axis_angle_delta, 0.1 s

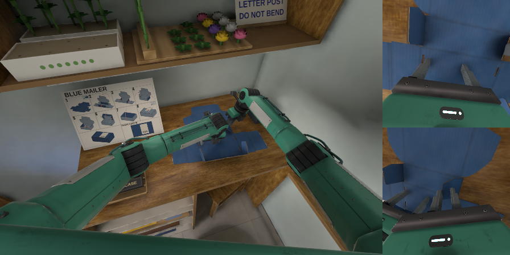R 758 -157 57, 2 30 -95, 59 -77 -23, 21. L 664 -60 17, 25 7 -97, 26 -97 0, 80. Base. Camera 130 6 744, 65 4 -76, 7 -100 0

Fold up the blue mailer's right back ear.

right position: 0.2 -0.3 0.3; rotation: -0.27 -0.18 0.95 9.0; gripper: 2.4
left position: -0.1 0.1 -1.6; rotation: -0.31 0.94 -0.12 0.5; gripper: 8.0
base: 0.0 0.0 0.0
